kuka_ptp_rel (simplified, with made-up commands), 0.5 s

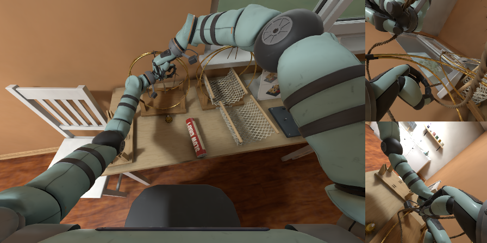R joints 115 16 -126 44 -5 67 75, 573 89 1009, -2 16 -99, -13 98 16, 0, tips 12 36 106, 17 44 106, 3 40 105. L joints 52 8 4 51 118 -56 -76, 688 39 954, 50 -71 -50, -29 41 -87, 0, tips 15 -32 91, 16 -43 92, 5 -38 53. Torso joints 245. Base. Head 0 50. Camera 134 1 1357, 54 0 -84, 0 -100 0

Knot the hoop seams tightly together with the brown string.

R: PTP_REL {A1 -1.43, A2 -1.42, A3 -0.17, A4 -3.48, A5 -1.58, A6 2.08, A7 -0.29}
L: PTP_REL {A1 -0.06, A2 0.01, A3 -0.02, A4 0.13, A5 -0.04, A6 0.02, A7 0.07}
L: GRIP(0.5)
